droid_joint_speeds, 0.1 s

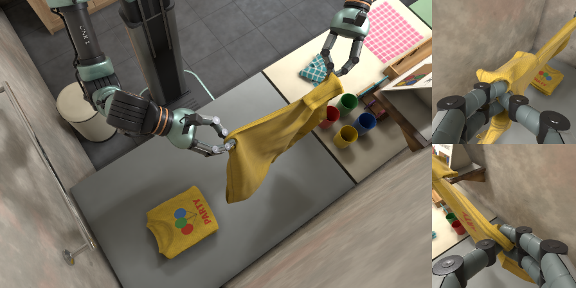R joints 30 13 112 53 -90 65, 609 -133 495, 55 66 -50, 76 -64 -1, 0, tips 0 -6 146, 12 3 147, -12 5 148. L joints 32 26 108 67 -88 64, 610 190 504, 52 -67 -53, -79 -61 0, 0, tips 0 3 146, 12 -5 147, -12 -6 148. Torso joints 873. Base. Camera 801 -300 1197, -27 19 -94, 56 83 1

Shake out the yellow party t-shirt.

[-1.07, 0.20, 0.43, 0.07, 0.61, -0.28, 1.00, 0.000, 0.000, 0.000, 0.000, 0.000, 0.000, 0.000, 0.000, 0.000, -1.14, 0.41, 0.51, 0.16, 0.81, -0.18, 1.00, 0.000, 0.000, 0.000, 0.000, 0.000, 0.000, 0.000, 0.000, 0.000, 0.001, 0.000, 0.000, 0.00]
